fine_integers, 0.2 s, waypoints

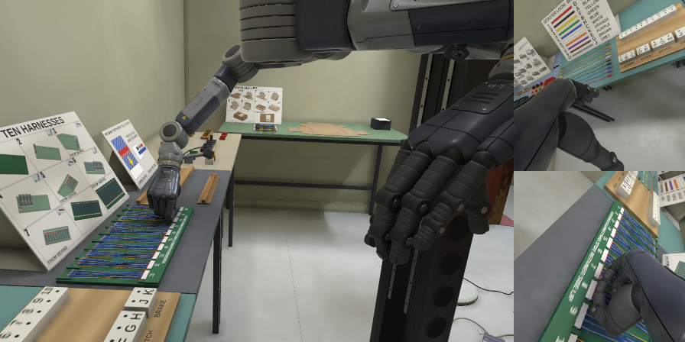R 474 -284 6, 1 -1 -100, 34 94 0, 0, tips 18 40 106, 20 51 108, 7 45 63, -10 43 56, -22 42 51. L 303 379 274, 0 0 -100, -100 0 0, 96, tips 15 12 123, 21 -106 124, 4 -106 125, -13 -107 122, -28 -104 102. Base. Camera 559 603 411, -33 -90 -28, -94 33 4
47414,-28354,554,5359,30822,-63,0,1768,4033,10628,1958,5089,10773,683,4511,6288,-1013,4272,5607,-2165,4200,5072,30350,37926,27412,22207,-22211,-63,9600,1505,1200,12308,2110,-10567,12423,401,-10621,12530,-1254,-10690,12154,-2815,-10437,10222,0,0,0

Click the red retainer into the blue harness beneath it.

46931,-27965,305,5461,30926,5,0,1869,4599,10319,2037,4621,10504,685,4444,6362,-1056,4221,5650,-2138,4175,5119,30202,38037,27417,22207,-22217,-27,9600,1505,1200,12308,2110,-10567,12423,401,-10621,12530,-1254,-10690,12154,-2815,-10437,10222,-59,37,-2
